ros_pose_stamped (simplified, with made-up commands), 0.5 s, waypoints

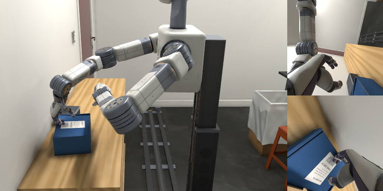R 566 27 127, -40 -54 -74, 86 4 -50, 47, tips 15 16 124, 24 78 125, 7 77 125, -10 40 65, -21 39 60. L 423 -22 209, 54 -56 -63, 39 83 -41, 47, tips 14 -16 125, 24 -78 125, 6 -78 126, -10 -40 66, -22 -39 60. Base. Camera 218 1297 730, -2 -94 -35, -100 1 1
right_pose: {position: {x: 0.5665, y: 0.0272, z: 0.1269}, orientation: {x: 0.591, y: 0.721, z: -0.363, w: 0.019}}
right_gripper: {position: 0.0467}
right_thumb: {thumb_x: 0.0153, thumb_y: 0.0159, thumb_z: 0.1242}
right_index: {index_x: 0.0237, index_y: 0.0777, index_z: 0.1249}
right_middle: {middle_x: 0.0068, middle_y: 0.0774, middle_z: 0.1251}
right_ring: {ring_x: -0.0096, ring_y: 0.0405, ring_z: 0.0655}
right_little: {little_x: -0.0213, little_y: 0.0388, little_z: 0.0595}
left_pose: {position: {x: 0.4225, y: -0.0217, z: 0.2090}, orientation: {x: 0.115, y: 0.895, z: -0.271, w: 0.334}}
left_gripper: {position: 0.0473}
left_thumb: {thumb_x: 0.0145, thumb_y: -0.0157, thumb_z: 0.1248}
left_index: {index_x: 0.0236, index_y: -0.0780, index_z: 0.1254}
left_middle: {middle_x: 0.0063, middle_y: -0.0780, middle_z: 0.1255}
left_ring: {ring_x: -0.0097, ring_y: -0.0401, ring_z: 0.0663}
left_little: {little_x: -0.0217, little_y: -0.0393, little_z: 0.0597}
base: {forward: 0.0000, left: 0.0000, turn_left: 0.000}

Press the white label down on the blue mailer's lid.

right_pose: {position: {x: 0.5683, y: 0.0263, z: 0.1225}, orientation: {x: 0.590, y: 0.721, z: -0.362, w: 0.019}}
right_gripper: {position: 0.0481}
right_thumb: {thumb_x: 0.0154, thumb_y: 0.0160, thumb_z: 0.1242}
right_index: {index_x: 0.0247, index_y: 0.0811, index_z: 0.1257}
right_ring: {ring_x: -0.0096, ring_y: 0.0405, ring_z: 0.0656}
right_little: {little_x: -0.0208, little_y: 0.0394, little_z: 0.0596}
left_pose: {position: {x: 0.4227, y: -0.0220, z: 0.2090}, orientation: {x: 0.115, y: 0.895, z: -0.271, w: 0.334}}
left_gripper: {position: 0.0474}
left_thumb: {thumb_x: 0.0146, thumb_y: -0.0154, thumb_z: 0.1248}
left_index: {index_x: 0.0236, index_y: -0.0777, index_z: 0.1261}
left_middle: {middle_x: 0.0062, middle_y: -0.0781, middle_z: 0.1255}
left_ring: {ring_x: -0.0097, ring_y: -0.0401, ring_z: 0.0664}
left_little: {little_x: -0.0214, little_y: -0.0393, little_z: 0.0599}
base: {forward: 0.0000, left: 0.0002, turn_left: 0.000}
